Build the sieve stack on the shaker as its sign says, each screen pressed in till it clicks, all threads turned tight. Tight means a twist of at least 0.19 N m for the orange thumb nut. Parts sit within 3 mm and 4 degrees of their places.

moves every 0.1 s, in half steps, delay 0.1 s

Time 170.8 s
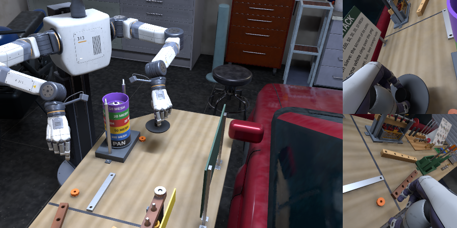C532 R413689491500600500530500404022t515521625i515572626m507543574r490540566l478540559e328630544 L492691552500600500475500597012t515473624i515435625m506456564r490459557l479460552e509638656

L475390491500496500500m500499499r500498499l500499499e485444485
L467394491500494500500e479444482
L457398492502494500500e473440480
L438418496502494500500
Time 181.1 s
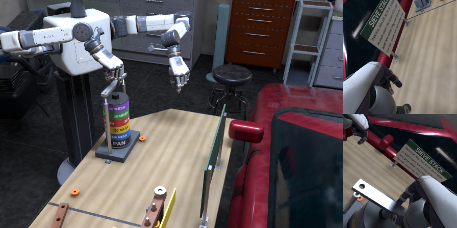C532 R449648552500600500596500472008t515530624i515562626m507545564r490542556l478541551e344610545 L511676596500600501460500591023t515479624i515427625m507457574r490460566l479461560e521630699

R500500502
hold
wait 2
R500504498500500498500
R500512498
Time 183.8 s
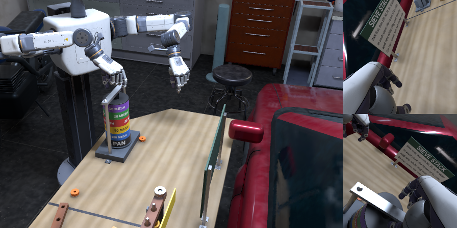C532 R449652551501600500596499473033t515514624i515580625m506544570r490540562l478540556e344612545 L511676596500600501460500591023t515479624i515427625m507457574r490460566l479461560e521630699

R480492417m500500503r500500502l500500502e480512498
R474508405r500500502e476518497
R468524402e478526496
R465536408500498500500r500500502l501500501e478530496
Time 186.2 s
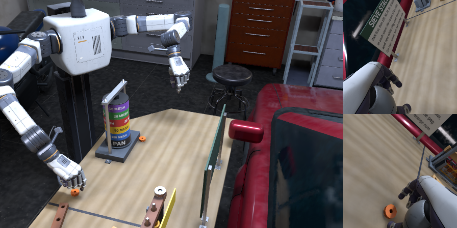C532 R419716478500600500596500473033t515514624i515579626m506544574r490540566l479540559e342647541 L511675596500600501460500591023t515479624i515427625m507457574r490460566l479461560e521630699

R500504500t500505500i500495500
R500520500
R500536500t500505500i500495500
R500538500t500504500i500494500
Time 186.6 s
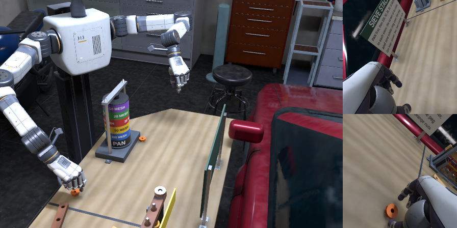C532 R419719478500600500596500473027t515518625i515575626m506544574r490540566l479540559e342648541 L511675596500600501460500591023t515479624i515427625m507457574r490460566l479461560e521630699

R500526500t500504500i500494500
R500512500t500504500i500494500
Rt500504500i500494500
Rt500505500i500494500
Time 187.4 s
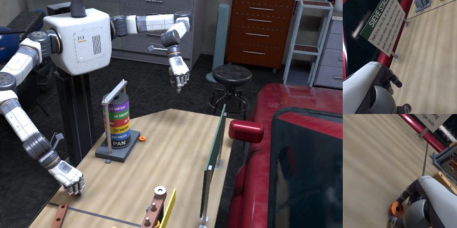C532 R418724478500600499596500473016t515524625i515566626m506544574r490540566l479540559e344651541 L511675596500600501460500591023t515479624i515427625m507457574r490460566l479461560e521630699

R500496500m500500497
R500482502t502515496i502487496m500500497r500500497l501500498
R501464504500496500500m500500497r500500497l501501498
R505450515500486500500m500500497l500500498
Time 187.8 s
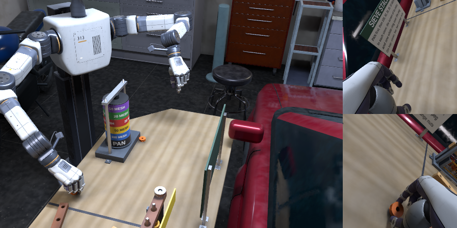C532 R418721478500600500596500473014t515525624i516564625m506544570r491540562l479540556e343651541 L511675596500600501460500591023t515479624i515427625m507457574r490460566l479461560e521630699

R509440528500476500500t501509498i501491498m500500497r499500497l500500498
R511430539500468500500t501506499i500494499m500500497l500500498e486468499
R512422543502464500500m500500497r500501498e492468498
R512418543502462500500t501507499i501493498l500501499e498468498
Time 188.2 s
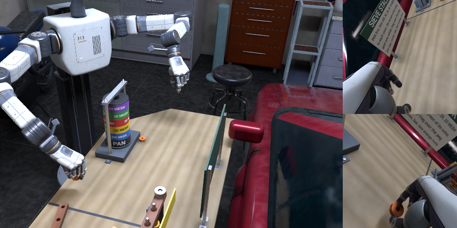C532 R421707485500600499600500492015t515525624i515565626m506544566r490540559l479540553e340645541 L511676596500600501460500591023t515479624i515427625m507457574r490460566l479461560e521630699

R513418545502462500500t501509499i501491498l500501499
R514416543500462500500t501510498i501490497m500501499r499501498l500501499
R514416543500462500500t502512497i502489497m500501498l500501499
R514418543502462500500t502513497i502488497
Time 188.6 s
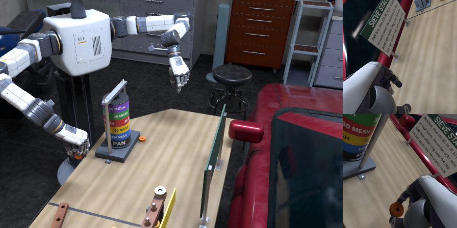C532 R423690494500600499598500520015t515525625i515565626m506545565r490541558l478541552e340639541 L511675596500600501460500591023t515479624i515427625m507457574r490460566l479461560e521630699

R514420542502462500500t502514496i502487496r500501499l500500499
R518418542500462500500e527464499
R518422542500464500500t501513497r500501499
R518422544502462500500t501511498i502489497r500501499
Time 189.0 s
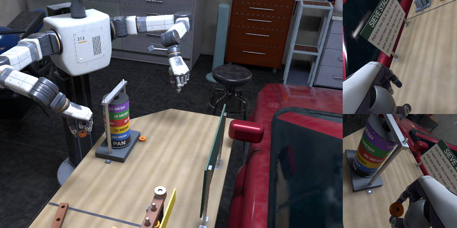C532 R427672503500600499588500547015t515525624i515565625m507545563r490542557l478542551e344633540 L511675595500600501460500591023t515479624i515427625m507457574r490460566l479461560e521630699

R519426547502462500500t501510498i501490497
R525426548500462502500t501509498i501492498
R529430551500464502500t501508498i501493498
R534440558502464500500t501507499i501494499m500500501r500500501l501500501e550466506
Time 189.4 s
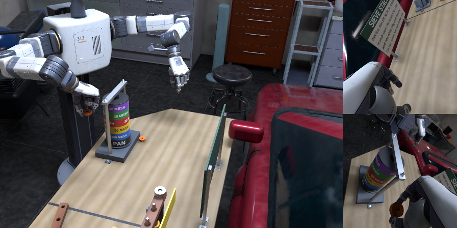C532 R431656513500600499572501570015t515525624i515565625m507545563r490543556l478542551e352627541 L511675595500600501460500591023t515479624i515427625m507457574r490460566l479461560e521630699

R539450563502464500500m500499502r500499502
R539470559500466500500l501499502
R539490552500472500500t501506499i501493498
R529502538500478500500
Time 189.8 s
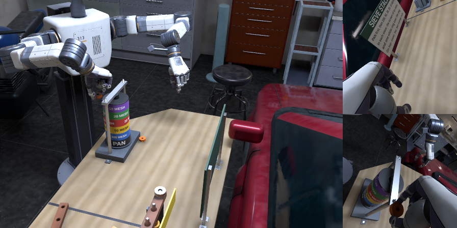C532 R439647526500600499552500585015t515525624i515566626m507544565r490542558l479541553e362621542 L511675596500600501460500591023t515479624i515427625m507457574r490460566l479461560e521630699

R521508527502484500500
R509506514
R503502505
hold
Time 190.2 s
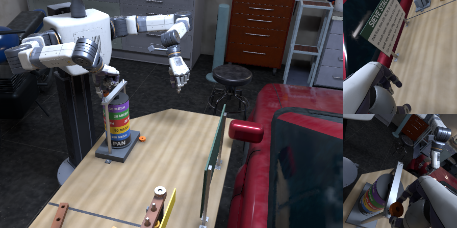C532 R443648531500600500544500590015t515525625i515565625m507544565r490542558l479541553e368622543 L511675596500600501460500591023t515479624i515427625m507457574r490460566l479461560e521630699

hold
hold
hold
R500500498
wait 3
R500508502498500500500
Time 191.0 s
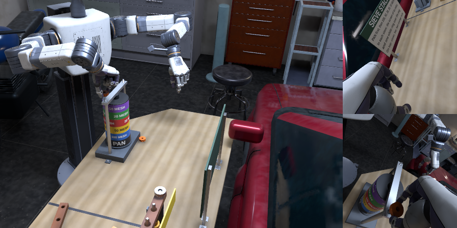C532 R443648531500600500544500590015t515525625i515565625m507544565r490542558l479541553e368622543 L511675596500600501460500591023t515479624i515427625m507457574r490460566l479461560e521630699

R502516502
R502518502
R502516500
R500514500e498500498
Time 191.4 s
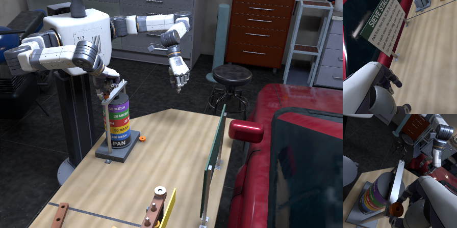C532 R444651531500600500544500590015t515525625i515565625m507544565r490542558l479541553e367623542 L511675596500600501460500591023t515479624i515427625m507457574r490460566l479461560e521630699

R500514500e496498499
hold
R500504500
Rt501508498i501492498m500500501
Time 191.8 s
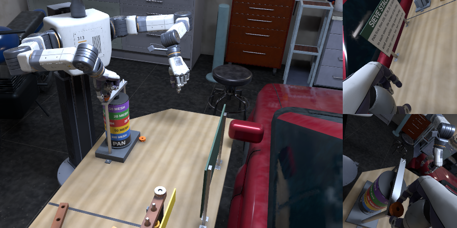C532 R444653531500600499544500590015t515525624i515565625m507544565r490542558l479541553e366623542 L511675596500600501460500591023t515479624i515427625m507457574r490460566l479461560e521630699

Rt501507499i501494499
Rt500506499i500495499
Rt500502500i500498500m500500499
Rt500499500i500501500
Rt500497500i500503500
Rt500495500i500505500
Rt500488500i500513500m500499503r500500502l500499502
Rt500492500m500500506r500500504l500499504
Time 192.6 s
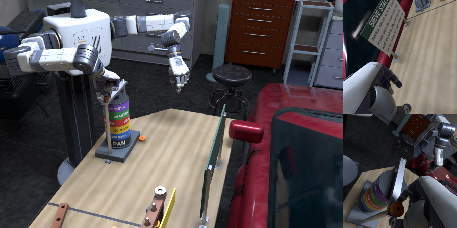C532 R444653531500600500544500590020t515522625i515568626m507544565r490542558l479541553e366623542 L511675596500600501460500591023t515479624i515427625m507457574r490460566l479461560e521630699

Ri500507500m500499507
Rm500500506r500500503l500500503
Rr500500502
R499500496r500500502l500500502
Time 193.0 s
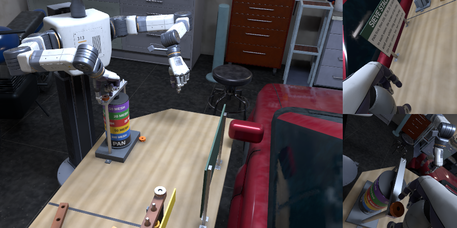C532 R444653531500600500544500590032t515514625i515579626m507543572r490542562l478540557e366623542 L511675596500600501460500591023t515479624i515427625m507457574r490460566l479461560e521630699

R500498469
R501498443m500500501r500499501
R495500442r500499501l501500501
R482500456
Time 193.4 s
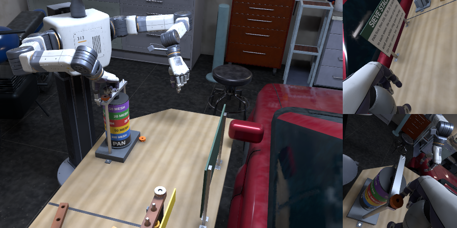C532 R444653525501600500544500590034t515514625i515582626m507543574r490542564l478540559e370623543 L511675596500600500460500591023t515479624i515427625m507457574r490460566l479461560e521630699

R466500475i501494500r500499501
R454500495i502493500r500499501
R456500518i503495500
R470500537
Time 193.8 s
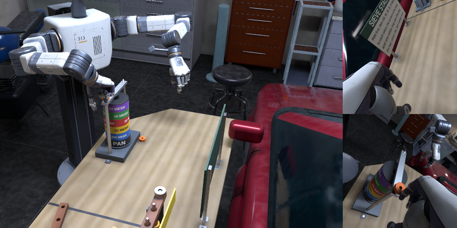C532 R439653519500600500545500589031t515514625i514576625m507543574r490540566l479539559e369624542 L512676595500600501460499591023t515479624i515427625m507457574r490460566l479461560e521630699

R500500543i502503500e474498495
R523502537i501504500e498492500
R537502518i500504500
R543500500i499507500
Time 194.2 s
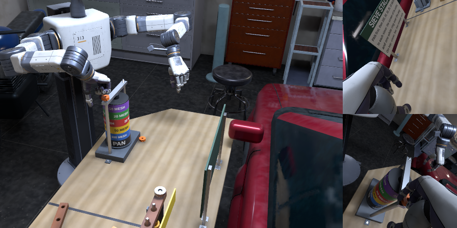C532 R437653526500600499544501590030t515514625i518574625m507543574r490540566l479539560e362624542 L511675596500600500460500591023t515479624i515427625m507457574r490460566l479461560e521630699

R540502475i496505500
R526504460i496498500
R498504457i497495500
R472502466i499493500
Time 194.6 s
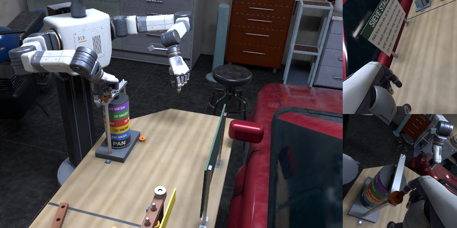C532 R444653524500600500544500590036t515514625i515585625m507543574r490540566l479539560e372623543 L512676596500600500459500591023t515479624i515427625m507457574r490460566l479461560e521630699

R458500486i500493500
R454500507i502493500
R464500530i502499500
R486500542
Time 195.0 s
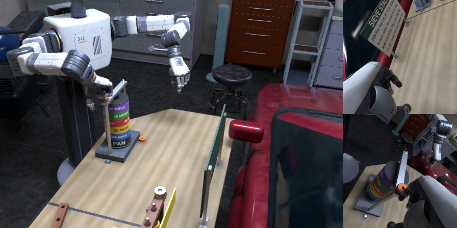C532 R437653519500600500545500589030t515514625i514575625m507543574r490540566l479539560e367624542 L511676595500600501460499591023t515479624i515427625m507457574r490460566l479461560e521630699

R513500539i501504500e488494498
R531500529i500505500
R541500508i499507500
R545500488i498509501
